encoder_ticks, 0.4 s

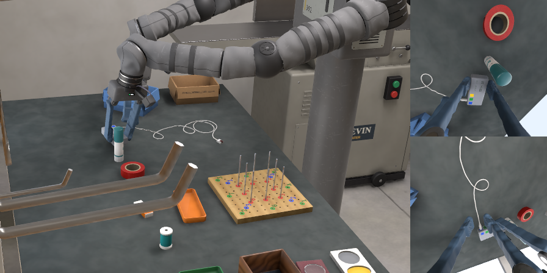R joints 67 8 -69 59 90 -86 62, 684 34 56, 21 29 -93, -18 95 26, 26. L joints 69 9 -59 42 87 -97 -22, 736 111 49, 16 -11 -98, 97 21 14, 41. Camera 1106 1764 899, -32 -84 -45, -94 33 5
2816,2136,1266,2722,3068,1074,2753,26,2834,2145,1377,2528,3033,950,1803,41

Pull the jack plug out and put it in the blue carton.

2826,2076,1280,2585,3077,1096,2662,26,2834,2145,1377,2529,3033,950,1803,30
